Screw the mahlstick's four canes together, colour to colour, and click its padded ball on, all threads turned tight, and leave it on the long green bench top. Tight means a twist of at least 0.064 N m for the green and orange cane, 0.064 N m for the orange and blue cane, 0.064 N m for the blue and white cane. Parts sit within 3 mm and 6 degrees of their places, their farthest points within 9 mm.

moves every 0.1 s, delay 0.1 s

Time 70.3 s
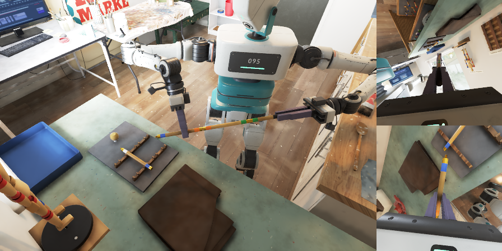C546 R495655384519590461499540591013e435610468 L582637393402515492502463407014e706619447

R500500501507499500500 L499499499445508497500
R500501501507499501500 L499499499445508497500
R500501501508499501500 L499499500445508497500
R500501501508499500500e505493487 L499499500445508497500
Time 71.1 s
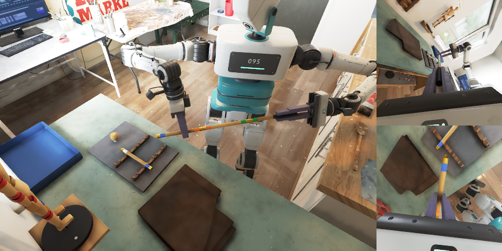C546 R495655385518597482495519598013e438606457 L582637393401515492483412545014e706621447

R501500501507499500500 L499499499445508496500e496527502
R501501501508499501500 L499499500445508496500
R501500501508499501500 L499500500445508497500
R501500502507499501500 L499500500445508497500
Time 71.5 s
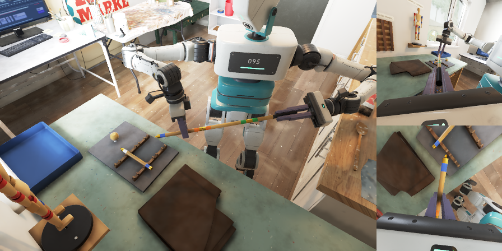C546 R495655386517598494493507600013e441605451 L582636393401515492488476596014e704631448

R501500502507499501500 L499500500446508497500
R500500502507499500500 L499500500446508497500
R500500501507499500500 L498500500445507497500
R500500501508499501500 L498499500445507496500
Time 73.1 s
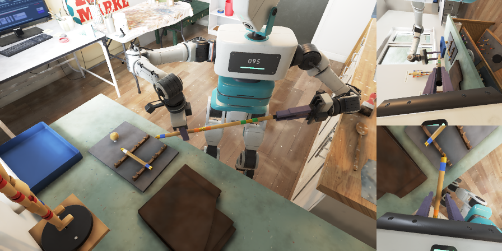C546 R495655387515598516490486598039e447603440 L581637393401515492513597518014e692659450

hold
hold
L500500501
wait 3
R500500500499500500500 L500499500511498502500
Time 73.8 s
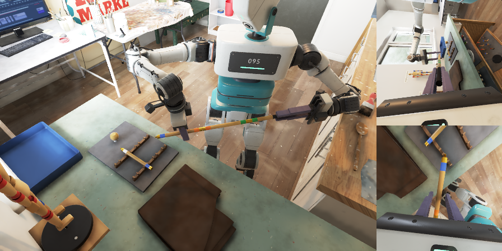C546 R495655387515598516490486598039e447603440 L581637393401515492513597518014e692659450

R500500499497501500500 L500499500525496503500
R500500499494501499500 L500500500539495504500
R500500499493501499500 L500500500549493505500
R500500499493501499500 L500499500553492505500
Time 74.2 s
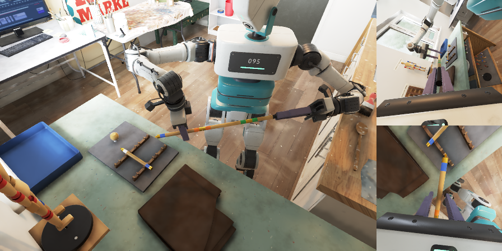C546 R495655387516598510491492599039e446604442 L581637393401515492507580559014e695655450

R500500499493501499500 L500499501554492505500
R500500499493501499500 L500500500554492505500e514466497
R501500499492501500500 L500500500554492506500
R500500499492501500500 L500499499554492506500
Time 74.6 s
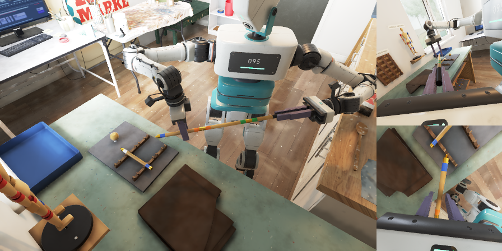C546 R495655386517599497493505600039e442605448 L581637393401515492492502600014e703638449

R500500499493501499500 L500499500554492505500
R500500498493501499500 L500500500554492505500
R500500498493501499500 L499500500554492505500
R500500499493501499500 L500499500555492505500
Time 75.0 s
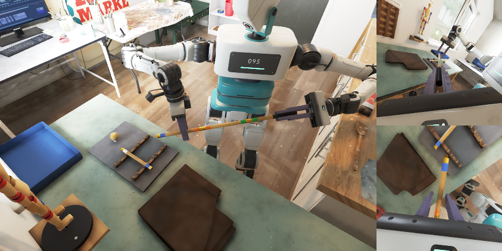C546 R495655386518598487494514599039e440606452 L581637393401515492484435574014e705628448

R500500499493502499500 L500499500554492505500
R500500499493502499500 L500500500554492505500
R500500499493501500500 L499500500554492506500
R500500499492501500500 L499499500555492506500
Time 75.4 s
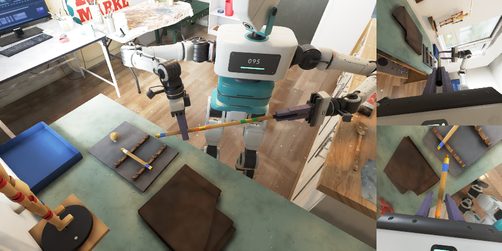C546 R495655385518595476497525597039e438607458 L582637393401515492485401501014e705622447

R501500499492501499500 L500499500555492505500
R500499499493501499500 L500500500554492505500
R500499499493501499500 L499500500554492505500
R500500499493501499500 L499499500555492506500
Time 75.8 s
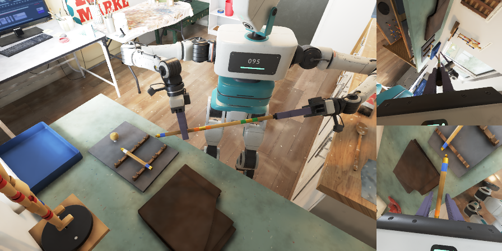C546 R495655384519591464498537593039e436609465 L581637393401515492497440420014e706620447

R500500499493501499500 L500499500555492506500
R500500499493501499500 L500500500555492505500
R500499498492501500500 L500500500555492505500
R500499498492501500500 L499499499554492506500
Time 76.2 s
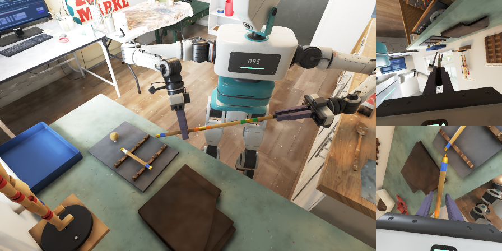C546 R495655384519587455500546589039e435610470 L582637393401515492509508401014e706619447

R500499499493501499500 L499499499554492506500
R500500499493501499500 L500499500555492506500
R500500499493501499500 L500499500553492505500
R500499500494501499500 L499500500543494504500
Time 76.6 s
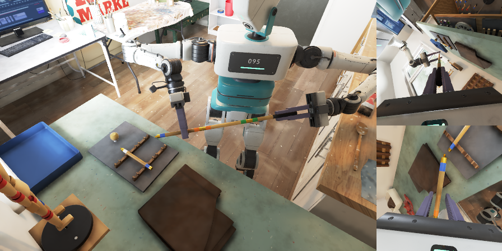C546 R495654383519581445502556583039e434612475 L582637393401515492517578440014e706618447

R500499500496501500500 L499500500531496504500
R500500500498500500500 L500500500517498503500
L500499499506499501500
hold
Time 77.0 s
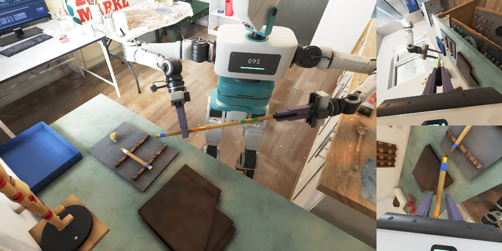C546 R495654383519578440503560580039e433612479 L582637393401515492516596475014e706618447

R500500500500500500469 L499499500
hold
hold
L500499500500500501500
hold
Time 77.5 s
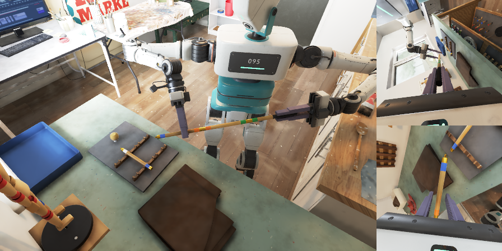C546 R495654383519578440503560580033e433612479 L581637393401515492517595475014e706618447

hold
hold
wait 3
R500500500502500500500 L499500499489501500500
R500501500504500500500 L499500499475503499500
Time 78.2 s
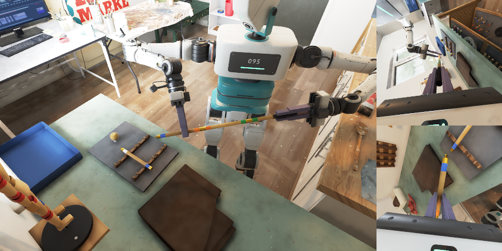C546 R495654383519578440503560580013e433612479 L582637394401515492517596476014e706618447

R500501500505500501500 L499499499461505498500
R500501501506499501500 L499499499451507497500
R500501502508499500500 L499499500446508497500
R500500501508499501500 L499499499445508497500
